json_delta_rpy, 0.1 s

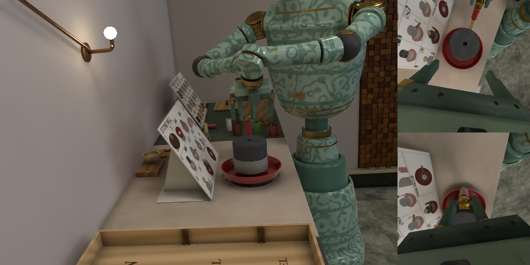R 364 -102 203, -1 0 -100, -77 64 1, 36. L 528 42 271, -30 -29 -91, -70 71 0, 110. Base. Camera 1510 770 603, -67 -68 -30, -68 72 -10

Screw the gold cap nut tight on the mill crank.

{"right": {"position": {"x": 0.0, "y": 0.3, "z": 0.6}, "rotation": {"roll": 0.1, "pitch": 0.2, "yaw": 11.9}}}
